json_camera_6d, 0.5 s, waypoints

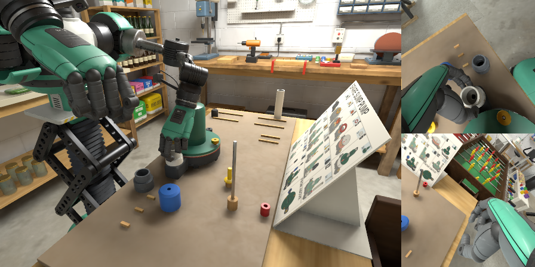R -140 -14 336, 3 90 44, 94 13 -32, 14, tips 18 26 107, 17 68 108, 7 43 74, -10 41 66, -22 39 60. L -79 46 668, -2 73 68, 40 -62 68, 40, tips 15 -19 124, 24 -74 125, 6 -74 125, -10 -40 66, -22 -39 59. Base. Camera 1254, -3 -90 -43
{"right": {"position": [-0.140, -0.014, 0.336], "rotation": [0.344, -0.423, 0.838, 0.938, 0.128, -0.321], "gripper": 0.014, "thumb": [0.018, 0.026, 0.107], "index": [0.017, 0.068, 0.108], "middle": [0.007, 0.043, 0.074], "ring": [-0.010, 0.041, 0.066], "little": [-0.022, 0.039, 0.060]}, "left": {"position": [-0.079, 0.046, 0.668], "rotation": [-0.916, -0.289, 0.279, 0.401, -0.617, 0.677], "gripper": 0.040, "thumb": [0.015, -0.019, 0.124], "index": [0.024, -0.074, 0.125], "middle": [0.006, -0.074, 0.125], "ring": [-0.010, -0.040, 0.066], "little": [-0.022, -0.039, 0.059]}, "base": [0.000, 0.000, 0.000]}

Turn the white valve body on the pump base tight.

{"right": {"position": [-0.140, -0.014, 0.336], "rotation": [0.345, -0.423, 0.838, 0.938, 0.129, -0.321], "gripper": 0.014, "thumb": [0.018, 0.026, 0.107], "index": [0.018, 0.067, 0.108], "middle": [0.007, 0.043, 0.074], "ring": [-0.010, 0.040, 0.066], "little": [-0.022, 0.039, 0.060]}, "left": {"position": [-0.081, 0.046, 0.669], "rotation": [-0.480, -0.508, 0.715, 0.861, -0.430, 0.273], "gripper": 0.021, "thumb": [0.018, -0.052, 0.114], "index": [0.022, -0.057, 0.122], "middle": [0.006, -0.058, 0.120], "ring": [-0.010, -0.040, 0.064], "little": [-0.021, -0.040, 0.056]}, "base": [0.000, 0.000, 0.000]}
